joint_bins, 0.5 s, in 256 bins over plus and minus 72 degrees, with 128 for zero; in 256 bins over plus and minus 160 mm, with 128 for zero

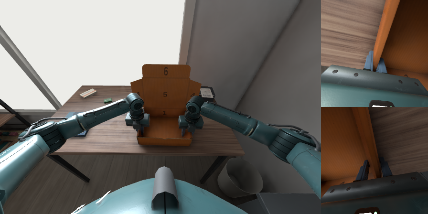R joints 58 30 -73 90 63 -89 55, 473 -130 29, 0 1 -100, 0 -100 -1, 32. L joints 59 28 -72 88 63 -91 55, 476 122 33, -2 0 -100, -1 -100 0, 9. Torso joints 312. Base. Camera 112 3 547, 74 2 -67, 3 -100 0

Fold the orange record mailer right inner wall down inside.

128 128 128 128 128 127 128 0 128 128 128 128 128 128 128 0 128 128 128 128
